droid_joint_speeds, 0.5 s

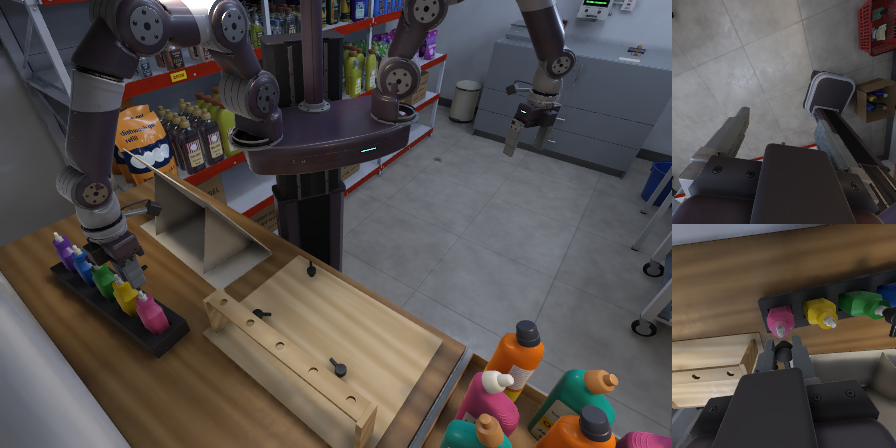R joints 58 21 48 82 0 29 -2, 263 -509 198, 0 0 -100, -82 -57 0, 24. L joints 60 15 27 103 0 36 -60, 239 498 295, 0 0 -100, 0 -100 0, 94. Torso joints 906. Base. Camera 889 -309 762, -72 29 -64, 36 93 1

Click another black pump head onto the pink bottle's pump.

[-0.03, 0.08, 0.02, -0.04, 0.00, -0.06, 0.05, 1.00, 0.00, 0.00, 0.00, 0.00, 0.00, 0.00, 0.00, 0.00, 0.000, 0.000, 0.000, 0.000]
